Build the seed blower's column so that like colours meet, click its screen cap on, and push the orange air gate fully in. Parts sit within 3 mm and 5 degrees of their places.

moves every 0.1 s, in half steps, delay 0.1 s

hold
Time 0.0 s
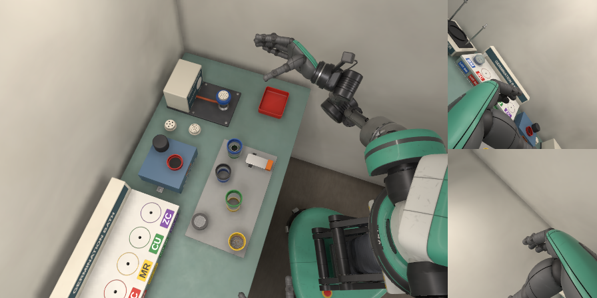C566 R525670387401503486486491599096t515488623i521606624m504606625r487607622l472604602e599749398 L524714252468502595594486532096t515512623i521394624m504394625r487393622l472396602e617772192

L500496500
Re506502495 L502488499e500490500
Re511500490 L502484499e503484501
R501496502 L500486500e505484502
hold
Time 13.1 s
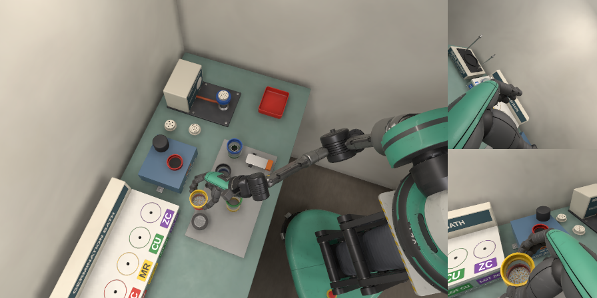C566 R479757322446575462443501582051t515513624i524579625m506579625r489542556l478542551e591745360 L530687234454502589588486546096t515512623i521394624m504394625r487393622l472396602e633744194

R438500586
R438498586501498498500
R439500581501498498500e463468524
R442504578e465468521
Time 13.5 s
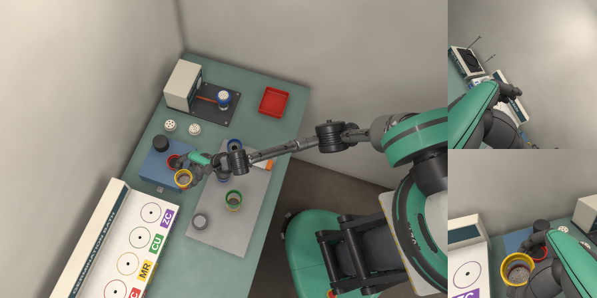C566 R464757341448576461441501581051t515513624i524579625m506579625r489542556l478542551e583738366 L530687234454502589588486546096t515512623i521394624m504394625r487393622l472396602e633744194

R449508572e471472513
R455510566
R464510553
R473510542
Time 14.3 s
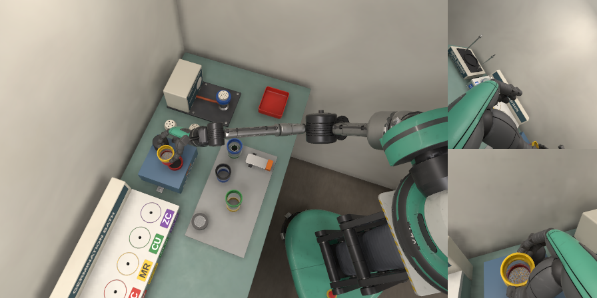C566 R450760360448576461441501580051t515513624i524579625m506579625r489542556l478542551e575731368 L530687234454502589588486546096t515512623i521394624m504394625r487393622l472396602e633744194

hold
R510502497502498499500
R518502497
R524506497
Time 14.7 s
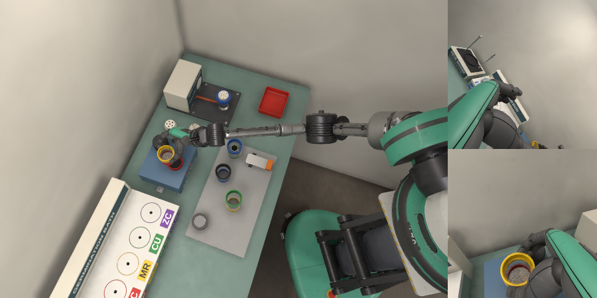C566 R452760359449577461440500580051t515513624i524579625m506579625r489542556l478542551e577732369 L530687234454502589588486546096t515512623i521394624m504394625r487393622l472396602e633744194

R524506495
R518510497
R508512498
R502518499
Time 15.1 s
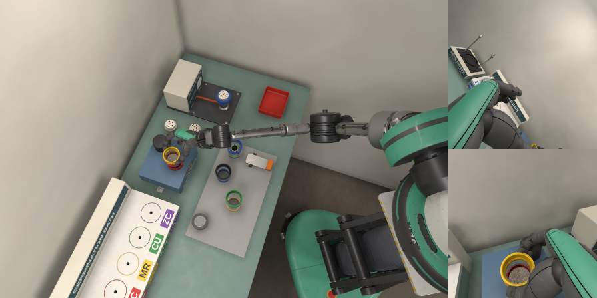C566 R456762359449577461440500580051t515513624i524579625m506579625r489542556l478542551e580734370 L530687234454502589588486546096t515512623i521394624m504394625r487393622l472396602e633744194

R501522498
R502520499
R502518499
hold
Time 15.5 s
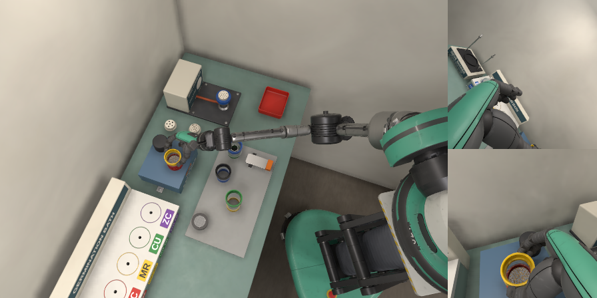C566 R456766359449577461440500580051t515513624i524579625m506579625r489542556l478542551e580735369 L530687234454502589588486546096t515512623i521394624m504394625r487393622l472396602e633744193

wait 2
Rt500517498i500491499m500492498r500501500
R500498500t500506500i500497500m500497500
Rt500499500i500501500m500501500r500499500
Rt500499500m500501500r500499500
Rt500499500i500502500m500502500
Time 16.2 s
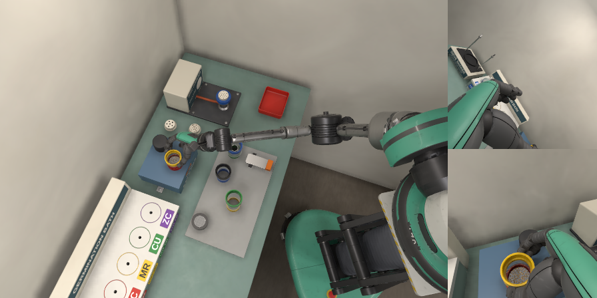C566 R456767359449577461440500580054t515511625i524580626m506580625r490542556l478542551e581735369 L530687234454502589588486546096t515512623i521394624m504394625r487393622l472396602e633744194

Rt500498500i500502500m500502500
Rt500495500i500506500m500506500r500500501l500499501
Rt500490500i500511500m500511500r500498503
Rt500488500i500514500m500514500r500499506l501498505
R501496502r500499504l501499503
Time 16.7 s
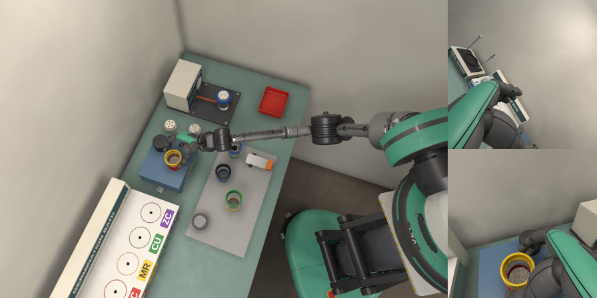C566 R456767359449577461440500580075t515502625i524592626m506591626r490540559l478540553e580735369 L530687234454502589588486546096t515512623i521394624m504394625r487393622l472396602e633744194

R511478507r500500503l501499505
R521460515r500500502l501499504
R539448513500498500500e531496541
R555450502498494501500r500500502l500500502e544498547
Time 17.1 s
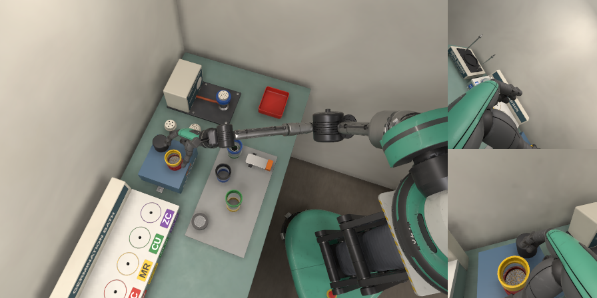C566 R460760361449577461440500580084t515497624i524597626m506596625r490540563l479539558e584735373 L530687234454502589588486546096t515512623i521394624m504394625r487393622l472396602e633744194

R575466479498488501500r500500502e560504547
R589486456497484503500r500500502l500500501e575512540
R598496443497482503500r500500502
R597498441497480503500
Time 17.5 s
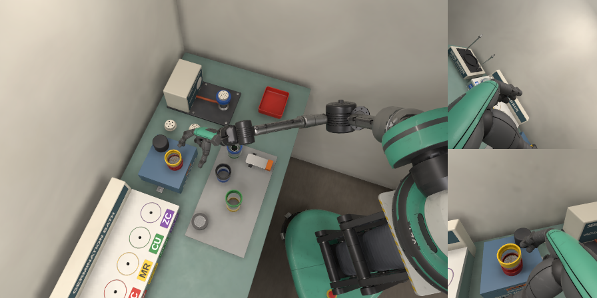C566 R474756355451575457434500575085t515497624i524597626m506596625r490540565l478539559e594736380 L530687234454502589588486546096t515512623i521394624m504394625r487393622l472396602e633744194

R597496441496480501500
R597498441496480501500
R597500441496482501500
R593504442497482503500e572494516
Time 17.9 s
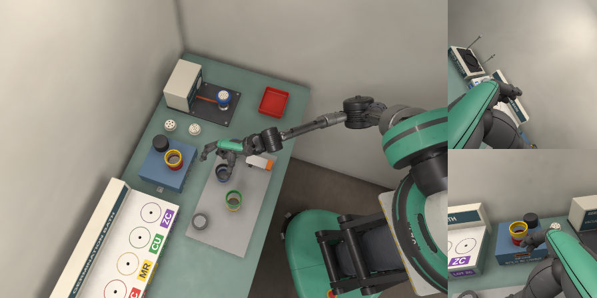C566 R494755343456574449424500566085t515497624i524597626m506596625r490540566l479539559e609737385 L530687234454502589588486546096t515512623i521394624m504394625r487393622l472396602e633744193

R580518440497482503500
R562534442496484501500
R533546450
R510544465498496501500
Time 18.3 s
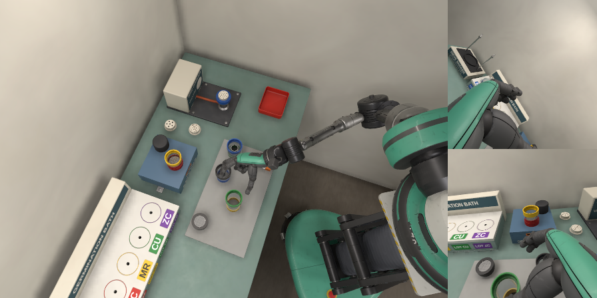C566 R510760331461572443418500557085t515497624i524597626m506596625r490540566l479539559e622738386 L530687234454502589588486546096t515512623i521394624m504394625r487393622l472396602e633744194

R498530480
R500512494500498500500
R500500500
hold
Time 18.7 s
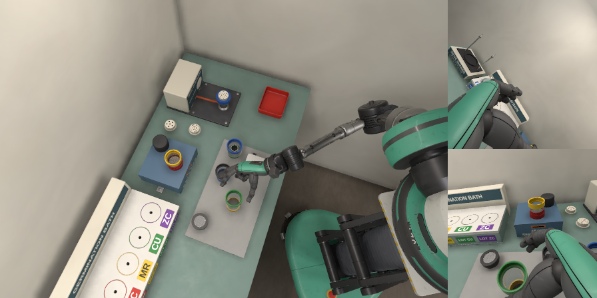C566 R510765327461572442417500556085t515497624i524597626m506596625r490540566l479539559e624740383 L530687234454502589588486546096t515512623i521394624m504394625r487393622l472396602e633744194

hold
hold
R497516490t500505500i500495500m500495500
R494532481t500511500i500490500m500489500
R493538477500502500500t500511500i500489500m500488500
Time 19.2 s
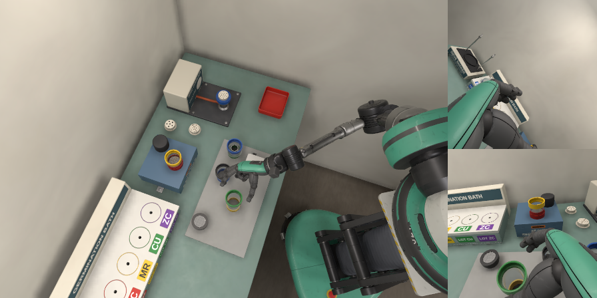C566 R509766327461572442417500556083t515498625i524596626m506596625r490540566l479539559e624741382 L530687234454502589588486546096t515512623i521394624m504394625r487393622l472396602e633744194

R492530481t500511500i500489500m500488500
R495520491t500511500i500489500m500489500
Rt500509500i500496500m500495500
R500500500t500498500i500495500m500500499
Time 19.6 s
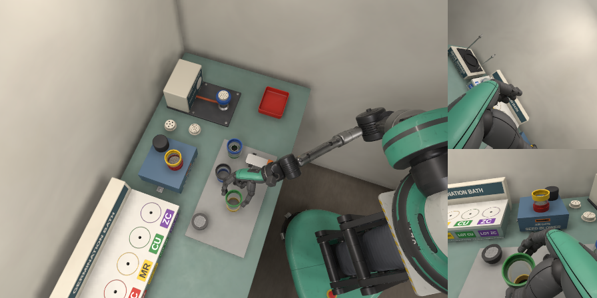C566 R508772324461572443418500557054t516511625i524580626m506580626r490540566l479539559e623744377 L530687234454502589588486546096t515512623i521394624m504394625r487393622l472396602e633744194

Rt500506500i499497500m500496499r500500499
Rt500514498i499493499m500492498r500500497l501501498
Rt501523497i499491499m500489498
Rr500500497l501500497
R500496500t501523496i499488498m500488497r500500497l501500497
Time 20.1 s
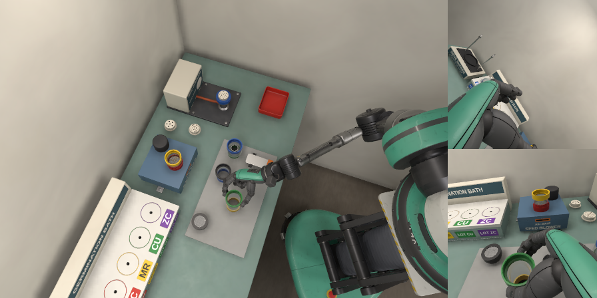C566 R508772323461572443418500557052t516513625i524579626m506579625r490540563l479540558e623744377 L530687234454502589588486546096t515512623i521394624m504394625r487393622l472396602e633744194

R500480500e493492512
R500458500r500500497l500500498
R500438500r500501497l500500498
R498428501
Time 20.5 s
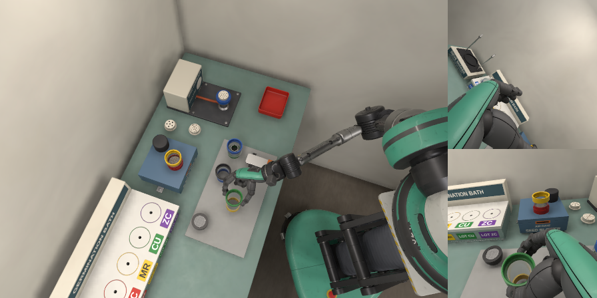C566 R508767323461572443418500557051t515513625i524579625m507579625r490540560l479539555e621742379 L530687234454502589588486546096t515512623i521394624m504394625r487393622l472396602e633744194

R498438501m499488498r500501497l500501498
R500456500
R500478500
R501490502r500501499l500501499
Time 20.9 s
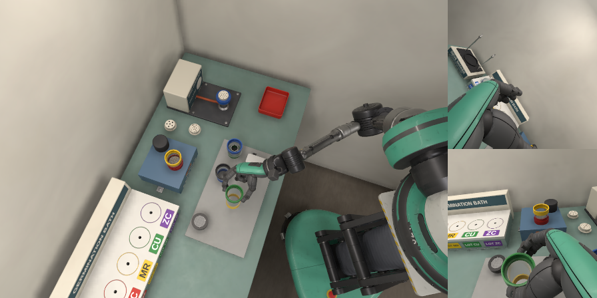C566 R508756323461572443418500557051t515512624i524578625m506579625r490541557l479540552e619741381 L530687234454502589588486546096t515512623i521394624m504394625r487393622l472396602e633744194

hold
hold
R484490509500504500500r499501499l500501499
R467480521500508500500
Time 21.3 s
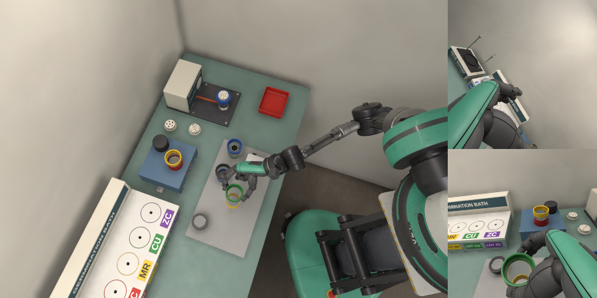C566 R508756324461572443418500557051t515512624i524578625m506579625r490542557l478541552e619741381 L530687234454502589588486546096t515512623i521394624m504394625r487393622l472396602e633744194

R446468535501514498500e449496499
R432460546503518497500
R423454550503520497500
R419452552503520497500
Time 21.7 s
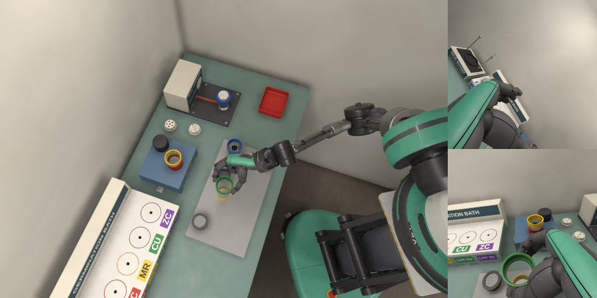C566 R496749332456573448424501565051t515512624i524578625m506579625r490542556l478542551e606741380 L530687234454502589588486546096t515512623i521394624m504394625r487393622l472396602e633744194

R419450552503520497500
R420452553504522499500
R420458553502520499500
R421468551502518499500e433472487
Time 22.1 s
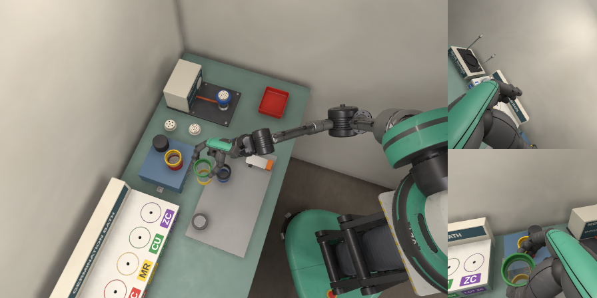C566 R482740341452575455432501574051t515512624i524578625m506579625r490542556l478542551e594738377 L530687234454502589588486546096t515512623i521394624m504394625r487393622l472396602e633744194

R427480549502512499500
R432492546502508499500
R443502538
R457506530500504500500
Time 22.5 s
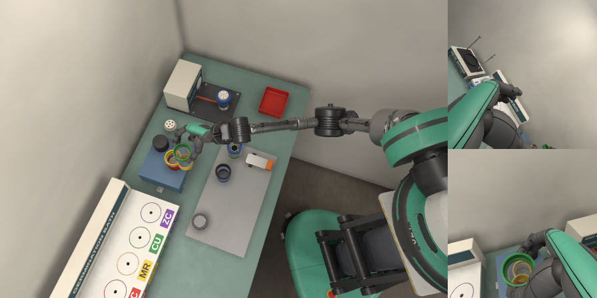C566 R466736352448576460440501580051t515512624i524578625m506579625r490542556l478542551e582733374 L530687234454502589588486546096t515512623i521394624m504394625r487393622l472396602e633744194

R476506518
hold
hold
hold
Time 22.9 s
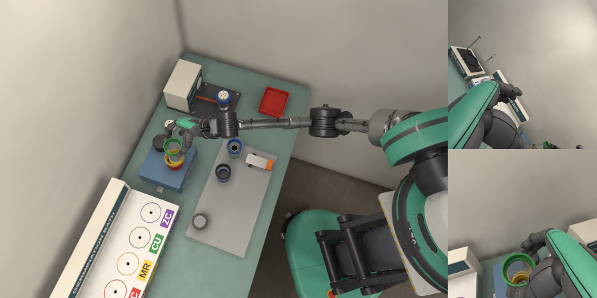C566 R460737356448576461441501581051t515512624i524578625m506579625r490542556l478542551e578731373 L530687234454502589588486546096t515512623i521394624m504394625r487393622l472396602e633744194

hold
R493502504502500501500
R486504508
R483506512
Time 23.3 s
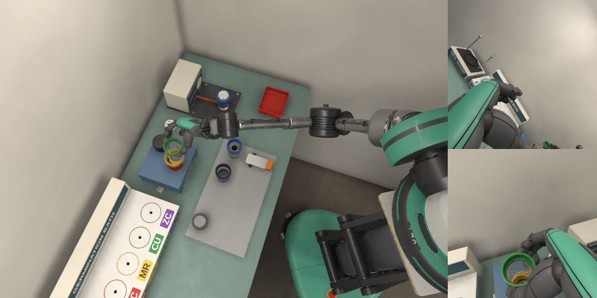C566 R459737356448576462441500581051t515512624i524578625m506579625r490542556l478542551e578730373 L530687234454502589588486546096t515512623i521394624m504394625r487393622l472396602e633744194

R482508510
R488512508
R493514504t500523496m501488497r500501500
R498518501
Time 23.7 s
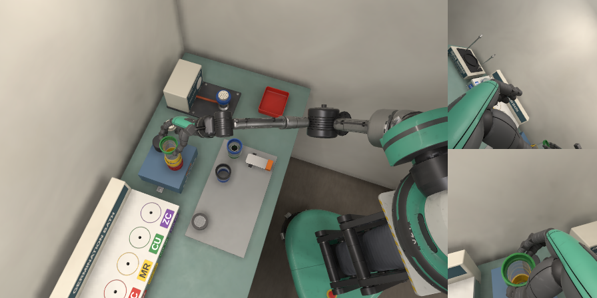C566 R456739358447576462441500581051t515512624i524578625m506579625r490542556l478542551e577730372 L530687234454502589588486546096t515512623i521394624m504394625r487393622l472396602e633744194

R500522500
R500522500
R501518502
hold
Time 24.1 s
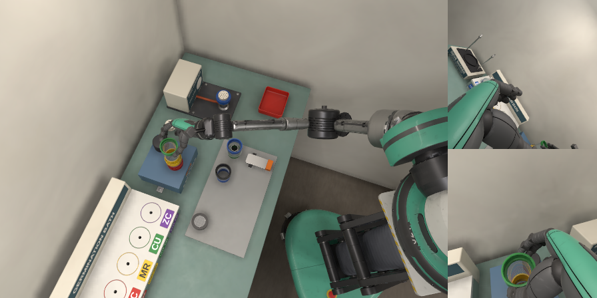C566 R456743358447576462441500581051t514512624i524578625m507579625r490543556l478542551e577731371 L530687234454502589588486546096t515512623i521394624m504394625r487393622l472396602e633744194

hold
R500500500
Rt502523497i499490499m499488497
Rt502517498i499492499m499491498
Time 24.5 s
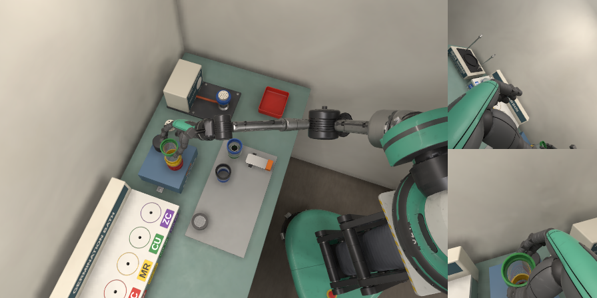C566 R456744359447576462441500581051t514512624i524578625m507579625r490543556l478542551e578731371 L530687234454502589588486546096t515512623i521394624m504394625r487393622l472396602e633744194

Rt500506500i500497500m500497500
R500498500t499500500i500501500m501500500
Rt499499500m501501500
Rt499499500i500502500m500502500
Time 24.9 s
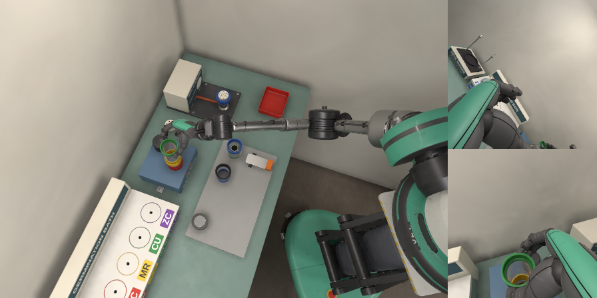C566 R456744359447576462441500581054t514510625i524579625m507580626r490543556l478542551e577731371 L530687234454502589588486546096t515512623i521394624m504394625r487393622l472396602e633744194

Rt500498500i500502500m500503500
Rt500495500i500507500m500507500r500499501l500499501
Rt501490500i500511500m500511500r500499502l500500503
Rt501488500i500514500m500513500r500498506l500499504
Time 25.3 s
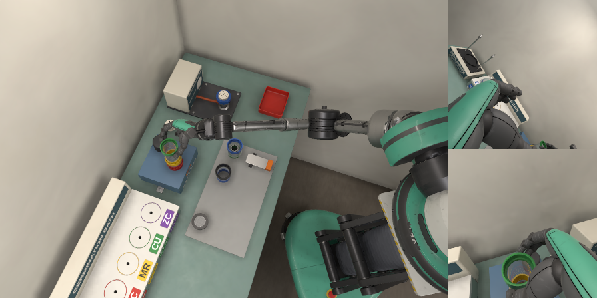C566 R456744358447576462441500581062t514507625i524584626m507585626r490542556l478542551e577731371 L530687234454502589588486546096t515512623i521394624m504394625r487393622l472396602e633744194

Rt501492500r500499504l501498506
R502496501m499505500r500499507
R511480507l501499502
R521464515r500499504l500500502
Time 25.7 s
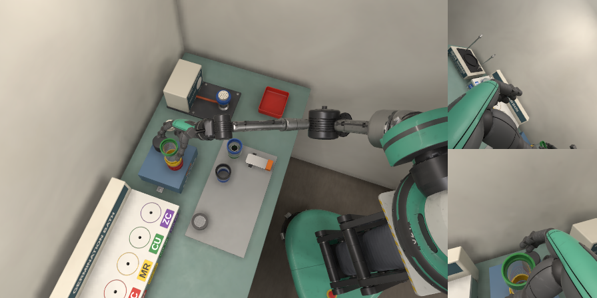C566 R456743359447576462441500581084t515497625i524596626m506596626r490541564l478539558e578731372 L530687234454502589588486546096t515512623i521394624m504394625r487393622l472396602e633744194

R535456521r500500502
R550462527500502500500
R571492527498508501500l501500501e558512541
R585524526499512502500
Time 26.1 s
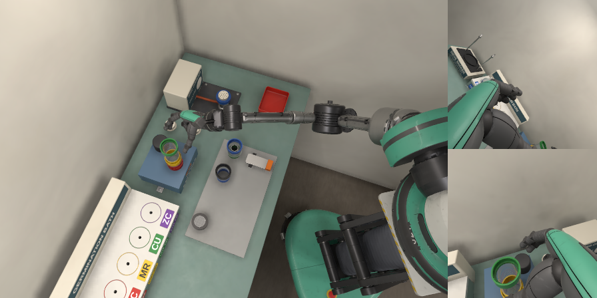C566 R464736363447576463442499581084t515497625i524596626m506596626r490540566l478540559e582731376 L530687234454502589588486546096t515512623i521394624m504394625r487393622l472396602e633744194

R595544525499512502500
R596548527499512502500
R596548527499514502500
R595550525499514502500
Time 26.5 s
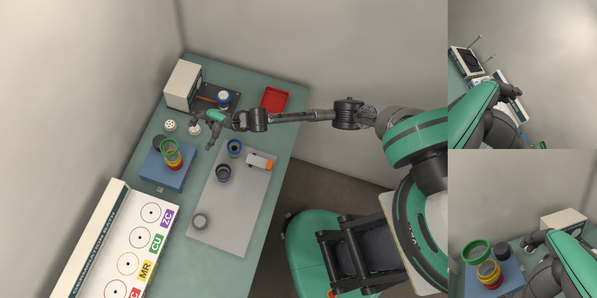C566 R485745369441574467450499587084t515497625i524596626m506596626r490541566l479540559e605738383 L530687234454502589588486546096t515512623i521394624m504394625r487393622l472396602e633744194

R595550525499514502500e606518499
R595550525497512503500e607512495
R594550526497512503500e606508485
R587554524499512502500e601506474
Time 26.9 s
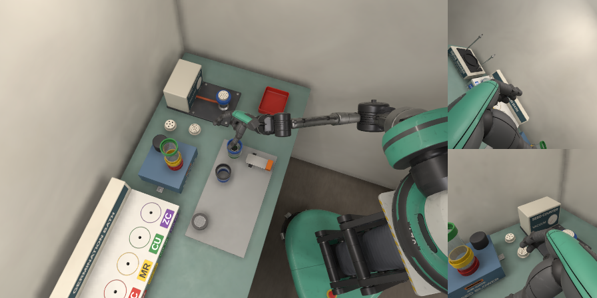C566 R504755374437572471458500591084t515497625i524596626m506596626r490541566l479540559e627741382 L530687234454502589588486546096t515512623i521394624m504394625r487393622l472396602e633745193

R570562516501512502500e582506467
R548572508500510500500e559508466
R519566501498506501500e527510471
R499554496e504512478
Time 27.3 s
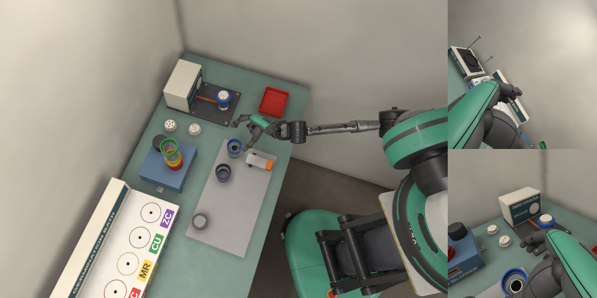C566 R514768377434571475465500594084t515497625i524596626m506596626r490541566l479540559e640742375 L530687234454502589588486546096t515512623i521394624m504394625r487393622l472396602e633744194

R493532496e494508487
Re496504495
hold
hold
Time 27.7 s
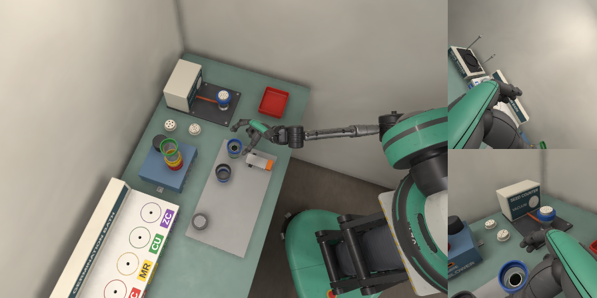C566 R513773376434571475465500594084t515497625i524596626m506596626r490541566l479540559e639743374 L530687234454502589588486546096t515512623i521394624m504394625r487393622l472396602e633744194

hold
hold
R491516498500502500500t500504500i500495500m500495500
R484532494t500510500i500489500m500490500
R481538491t500511500i500489500m500489500
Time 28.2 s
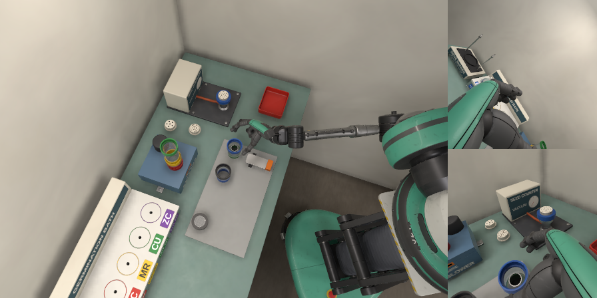C566 R512775376434571476466500594079t515499625i524593626m506594626r490541566l479540559e637745372 L530687234454502589588486546096t515512623i521394624m504394625r487393622l472396602e633744194

R483532493t500510500i500489500m500488500
R490520495t500510500i500490500m500489500
Rt500509500i500495500m500495500
Rt500498500i500499500
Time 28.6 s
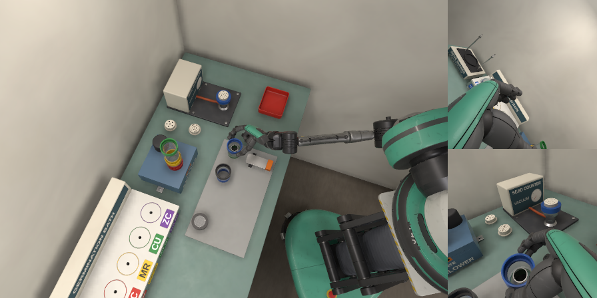C566 R509780375434571476466500594054t515511625i524580626m506580626r490541566l479540559e635746370 L530687234454502589588486546096t515512623i521394624m504394625r487393622l472396602e633744194

Rt500505499i499497499m500496498r500500499l500500499
Rt500514498i499493499m500491498r500500497l500500497
Rt501522497i499490499m500490498
Rr500500497
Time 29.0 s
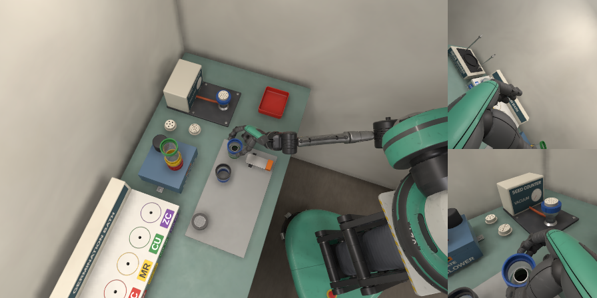C566 R509780375434571476466500594052t515512624i524578625m506579625r490540564l479540557e635746370 L530687234454502589588486546096t515512623i521394624m504394625r487393622l472396602e633744194

R500496500t501523496i499488498m500487497r500500497l501501498
R501480502i499488498l501501498e500494513
R501460502r500500497l501501498e498492520
R500438500r500500497l500500498e496490522
